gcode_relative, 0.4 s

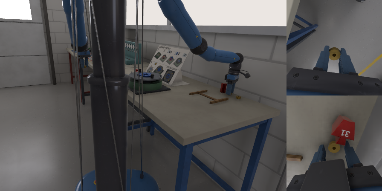R 300 -730 23, 0 0 -100, 76 -64 -1, 49. L 593 354 93, 0 0 -100, -78 62 0, 27. Base. Camera -900 -168 402, 94 2 -34, 3 -100 4

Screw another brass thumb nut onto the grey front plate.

T1 G91 G1 X-0.1 Y0.3 Z-6.9 A0.2 B0.1 C0.0 S21.0
T2 G91 G1 X0.0 Y0.0 Z0.0 A0.0 B0.0 C0.0 S18.4
